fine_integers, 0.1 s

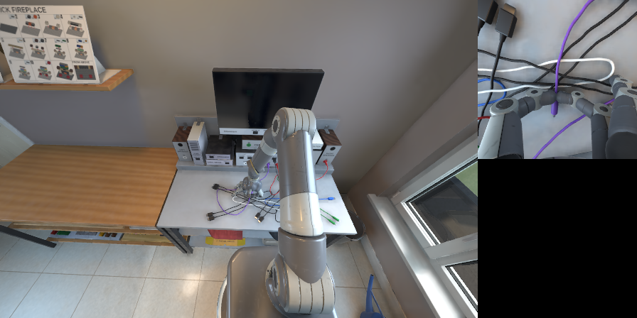R 532 61 13, -5 6 -100, 35 94 4, 0, tips 0 -14 158, 30 103 173, 0 7 160, -30 104 172. Base. Camera 19 153 921, 68 -3 -74, -4 -100 0
53153,6068,1295,-5499,-30301,-729,0,0,-1379,15777,3034,10295,17262,0,737,15997,-3034,10414,17209,0,0,0

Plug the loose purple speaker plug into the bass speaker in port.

53112,6017,2522,-5573,-30286,-721,0,0,-90,14958,3034,9851,17530,0,-1259,14667,-3034,9901,17461,20,0,3
